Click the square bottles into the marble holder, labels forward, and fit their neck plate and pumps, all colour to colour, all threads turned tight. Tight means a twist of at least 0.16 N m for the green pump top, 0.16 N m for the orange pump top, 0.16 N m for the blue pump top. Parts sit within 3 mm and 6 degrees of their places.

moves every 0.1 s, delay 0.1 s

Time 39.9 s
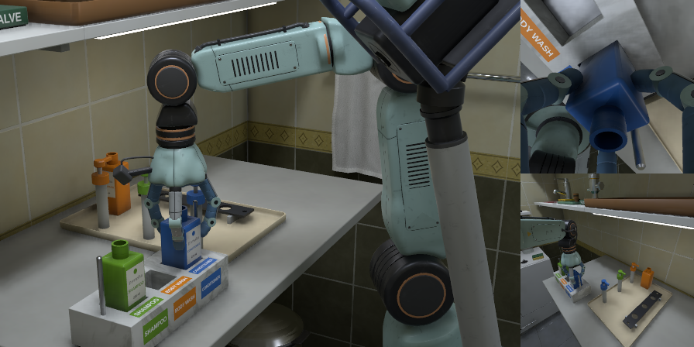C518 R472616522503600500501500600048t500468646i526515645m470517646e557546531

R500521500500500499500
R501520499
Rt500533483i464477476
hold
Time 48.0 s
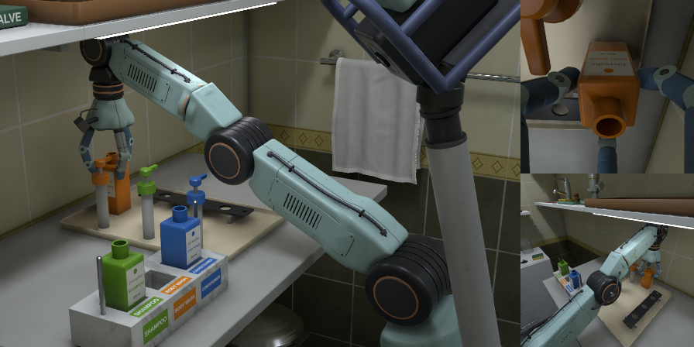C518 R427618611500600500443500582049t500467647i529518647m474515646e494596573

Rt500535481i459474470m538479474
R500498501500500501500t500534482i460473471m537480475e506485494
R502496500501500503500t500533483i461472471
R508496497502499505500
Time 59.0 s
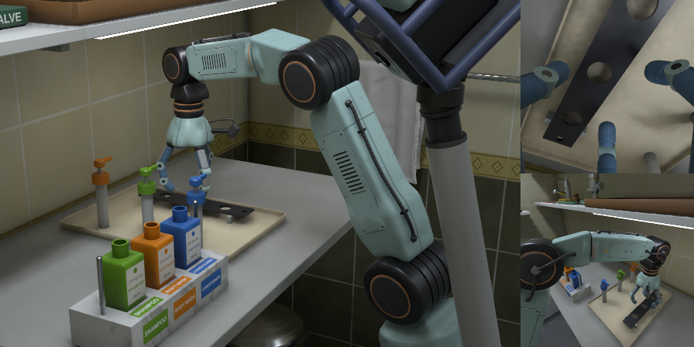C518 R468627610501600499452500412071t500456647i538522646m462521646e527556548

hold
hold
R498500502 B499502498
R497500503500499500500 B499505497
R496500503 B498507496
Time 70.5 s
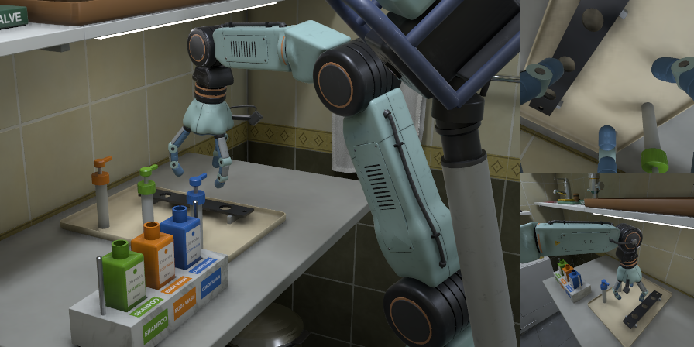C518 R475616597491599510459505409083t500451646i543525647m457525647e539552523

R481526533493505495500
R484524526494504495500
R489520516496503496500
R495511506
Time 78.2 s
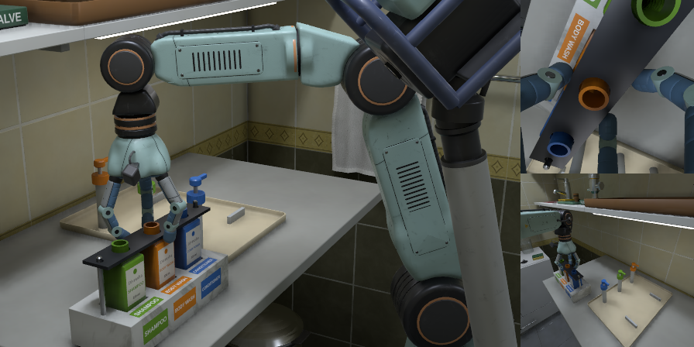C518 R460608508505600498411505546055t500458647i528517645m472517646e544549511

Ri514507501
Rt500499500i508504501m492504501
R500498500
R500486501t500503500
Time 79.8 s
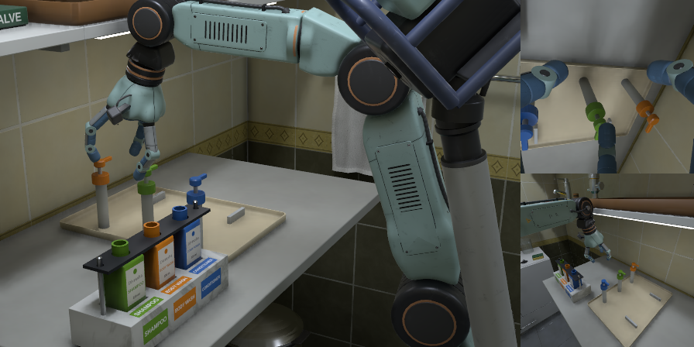C518 R445594551469594516435467568075t500455647i539523646m460523647e545549513

R485513541503507514500
R485515542503507514500
R486515541503508514500
R488514535502506512500
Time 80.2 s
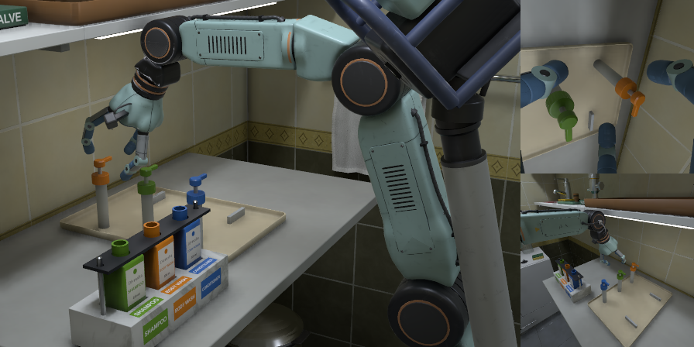C518 R438599570453585524451453573075t500455647i539523646m460523647e544549514

R491510525502504510500
R495506513
R499503504501501502500
hold
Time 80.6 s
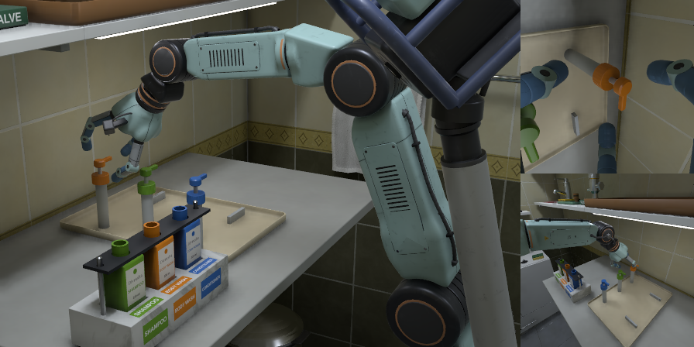C518 R433603581444578529463445575075t500455647i539523646m460523647e542550516

R500500500
Rt500509500i494496500m494504500
Rt500504503i497498502
Rt500504503i497498502
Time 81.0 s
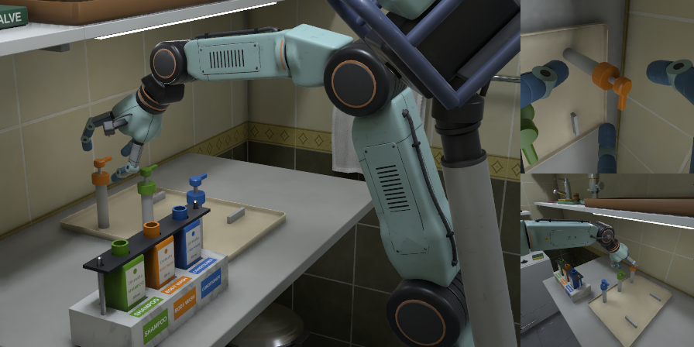C518 R433603581444577530464445575074t500457647i538522646m459523647e542550516

Rt500504502i497498502
Rt500506501
Rt500507501i497498502
Rt500508500i497498501
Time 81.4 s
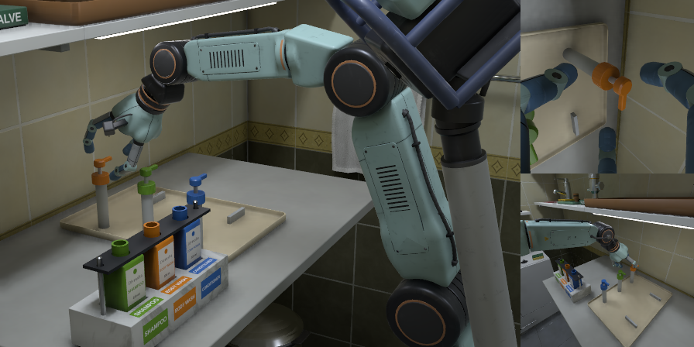C518 R433603581444577530464445575070t500463650i534520649m455526647e542550516

Rt500509500i496498501
Rt500509499i495497500
Rt500509499i495497500
Rt500510498i495497500
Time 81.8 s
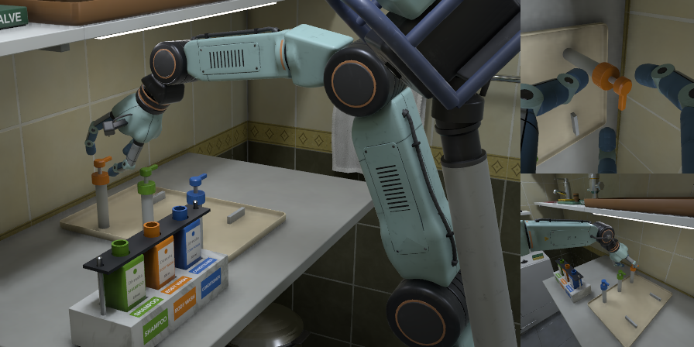C518 R433603581444577530464445575060t500474650i530517650m454526647e542550516

Rt500510498i495497500
Rt500508498i494497500
Ri494497499
Ri494496499
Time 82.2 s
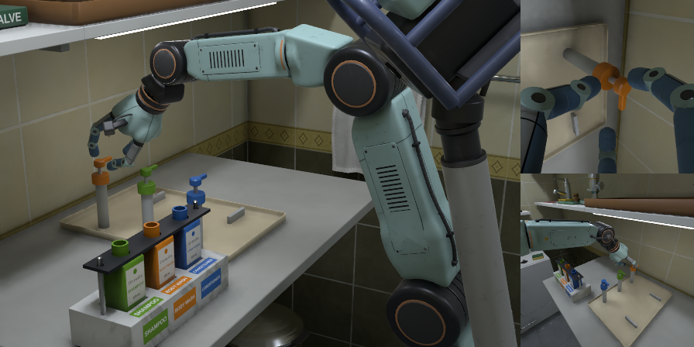C518 R433603581444577530464445575047t500486647i524514650m454526647e542550516

Ri494496499
Rt500501500i494496499
Ri494496499
Ri493496498
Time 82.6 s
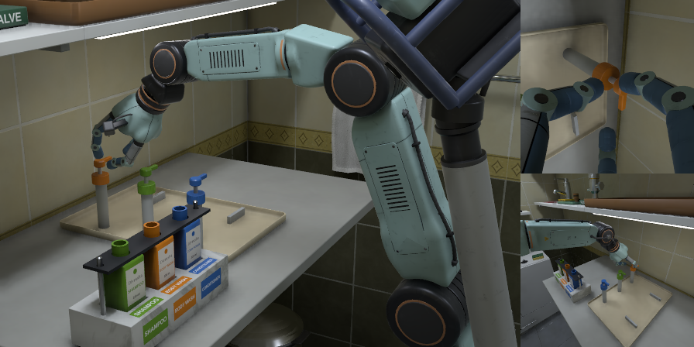C518 R433603581444577530464445575040t500488647i517510649m454526647e542550516

hold
R498503500
R495506501499501500500
R493508502499501501500
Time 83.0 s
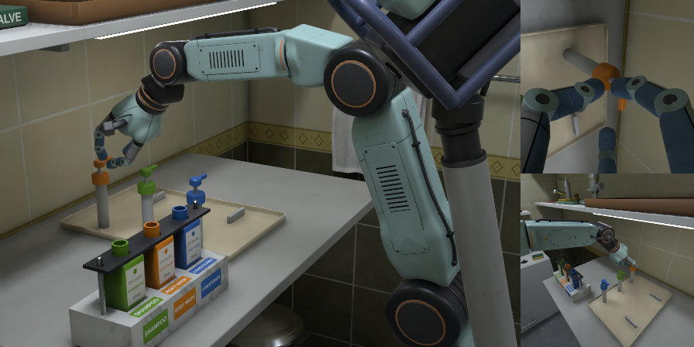C518 R433604581444577530464445575035t500488647i511506647m454526647e541550516

R492510503
R492510503
R492511504500501500500
R492511504
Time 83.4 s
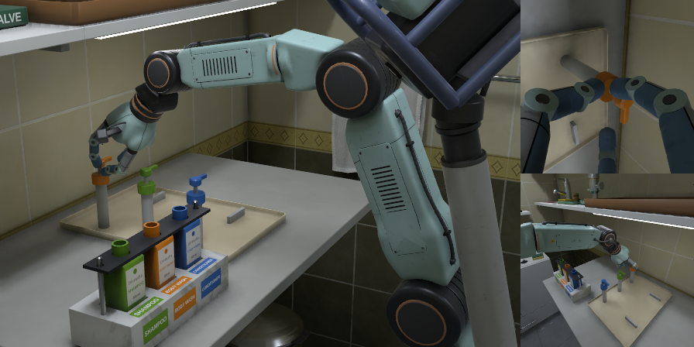C518 R429608583444577530465445576035t500488647i510506647m454526647e538552518

R492510504
R492510504
R493510504
R494509504
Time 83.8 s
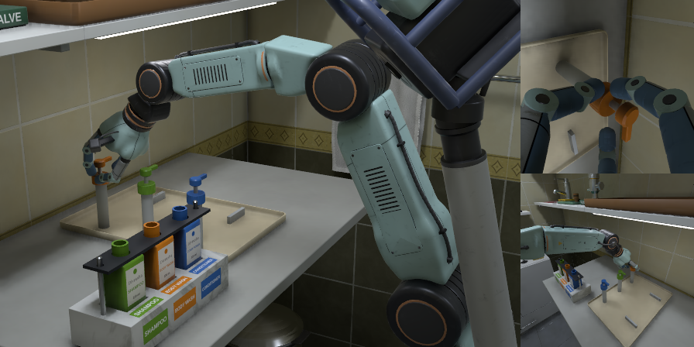C518 R426612584444577530466445576035t500488647i510506647m454526647e535553520

R495507504
R498504503
R500502502
R500501501
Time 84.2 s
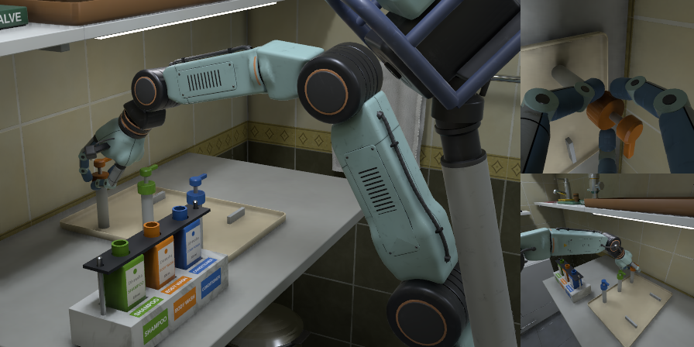C518 R424616586444577530466445576035t500488647i510506647m454526647e533554521

hold
hold
hold
Rm506496500
Rm505497500
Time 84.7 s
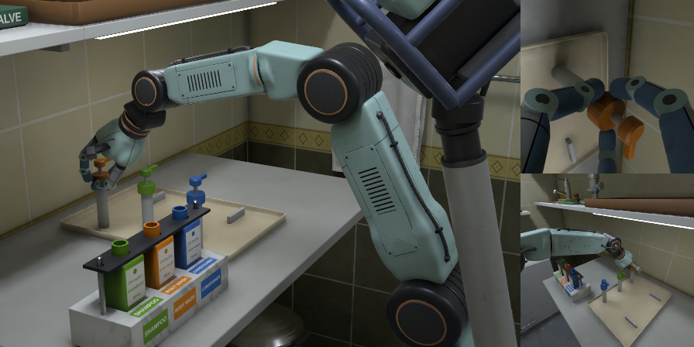C518 R424616586444577530466445576034t500488647i510506647m455526647e532554522

Rm505497500
Rm504498501
Rm504498501
Rm504498500
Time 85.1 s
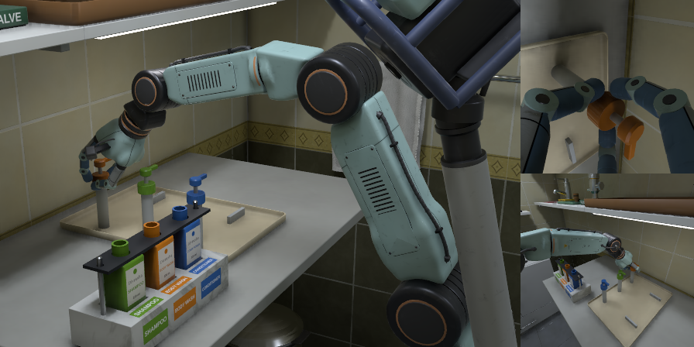C518 R424616586444577530466445576029t500488647i510506647m461522648e532554522

Rm505497500
Rm505497500
Rm504497500
Rm505497500
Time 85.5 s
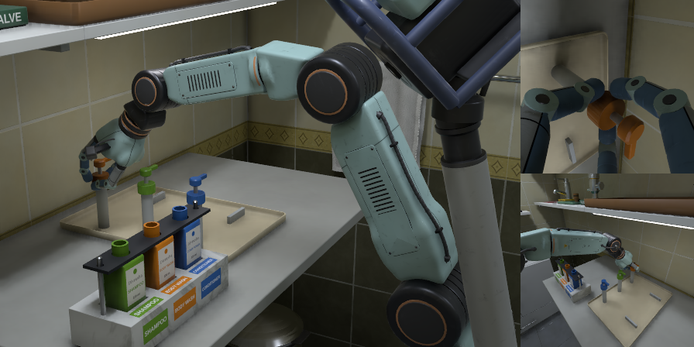C518 R424616586444577530466445576026t500488647i510506647m465520648e532554522

Rt500500499m505497499
hold
R500499500
R501492500500500501500t500501499i499501499
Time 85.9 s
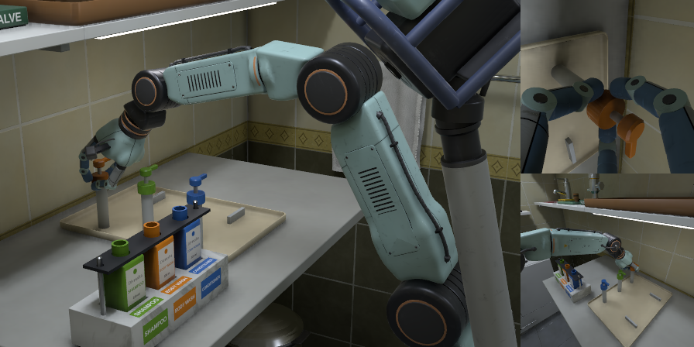C518 R424616586444577530466445576026t500487646i510505647m467519647e532554522

R502482500501500503500t500502499
R503469499502500504500
R504460497503500505500
R507459496504500507500
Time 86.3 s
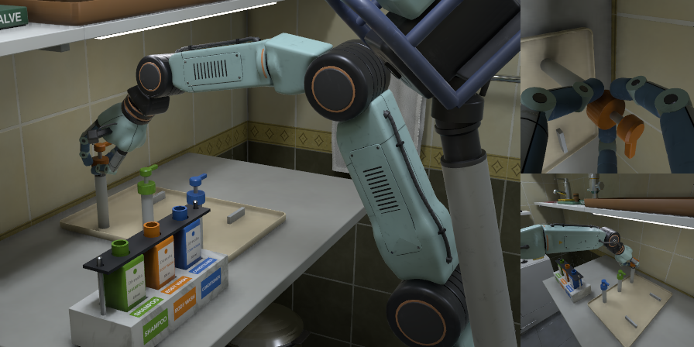C518 R425606586440574532468442575025t500488646i510506646m467519647e535553520

R510460494505500509500
R511465490504500507500
R511469484502500504500
R512478473501501501500
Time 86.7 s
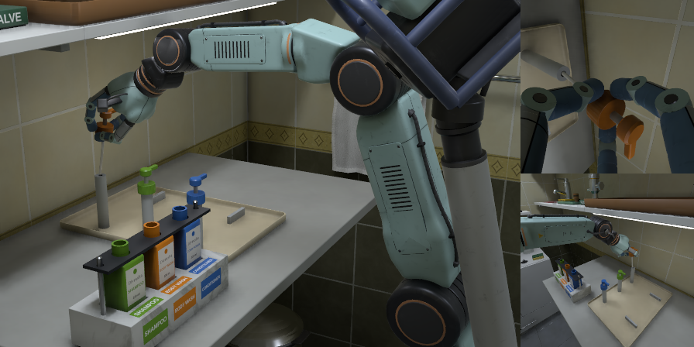C518 R429589582433565536475435571025t500488646i510506646m467519647e544549514

R516484462500502499500
R518488455499503498500
R518490453498504497500
R518492451497504496500
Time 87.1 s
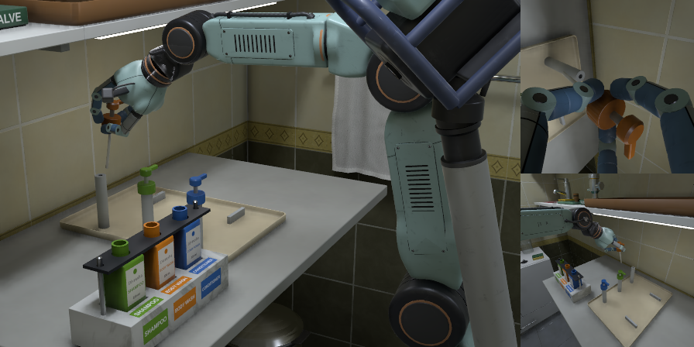C518 R436582565435566538477435572025t500488646i510506646m467519647e555547508

R519493450497504496500
R518494451497504497500
R518495450497504497500
R518496450497504497500
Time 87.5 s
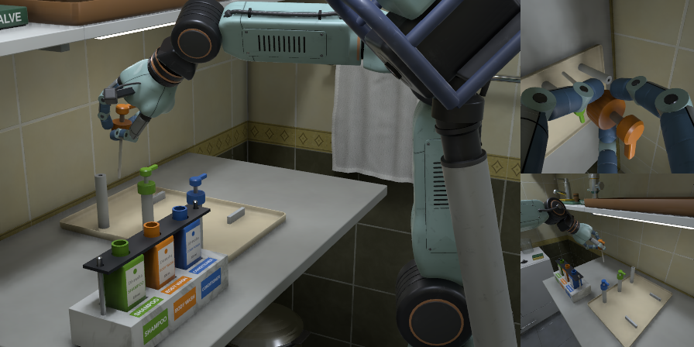C518 R445579544441570540478438576025t500488646i510506646m467519647e567545508

R518497451497504497500
R518498451497504496500
R518499450497504496500
R516500451497503497500
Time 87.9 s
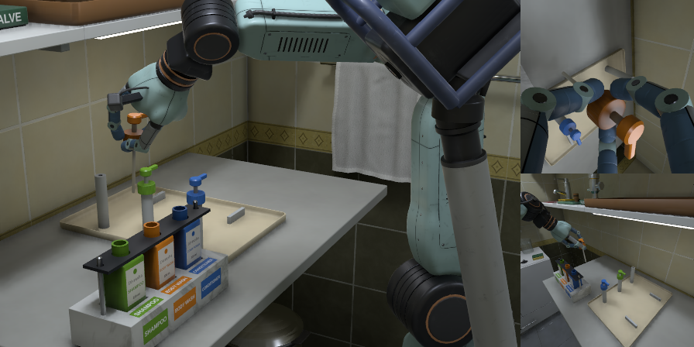C518 R453577522447574542481442579025t500488646i510506646m467519647e570545516

R515501455498503497500
R513503463498503497500
R509503472498502498500
R505502486
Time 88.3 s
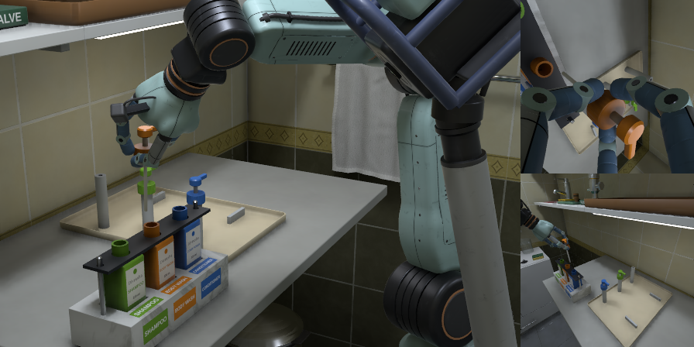C518 R460578505451576542483444581025t500488646i510506646m467519647e565546522

hold
R500501499
hold
R500501499500500499500
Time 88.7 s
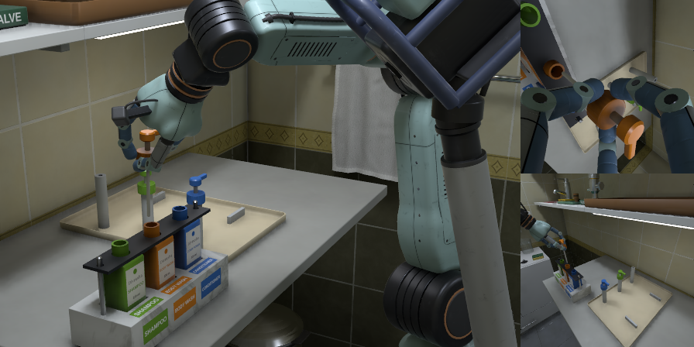C518 R461578502451577542483445581025t500488646i510506646m467519647e563546522

R500503500499500498500
R500507500499500497500
R500514499
R500521499500500498500
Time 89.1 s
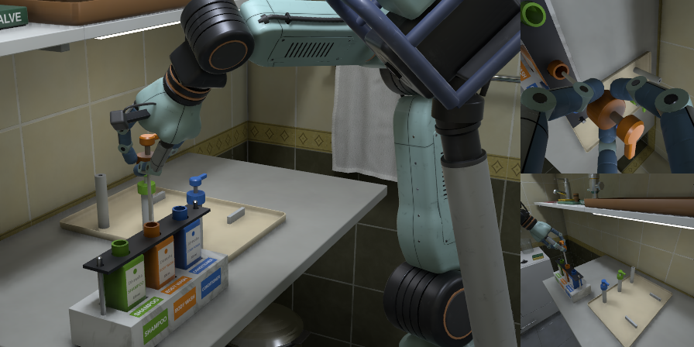C518 R461582502454578541481446582025t500488646i510506646m467519647e563546521

R501524500
R500527500
R500527500
R500527500
